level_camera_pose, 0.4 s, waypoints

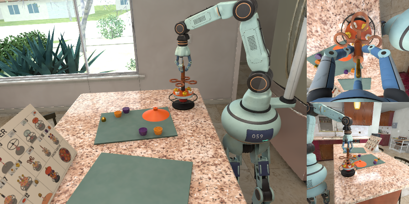R 158 423 1372, 0 100 1, 65 1 -76, 23, tips 0 -19 146, 18 10 146, -17 10 146. Base. Camera 1590, -3 42 91, 100 6 0
R540606593500600501565501424023t500500500i500500500m500500500 B500500500

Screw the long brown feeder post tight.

R540606593500600501490501401004t500511495i486492493m514492493
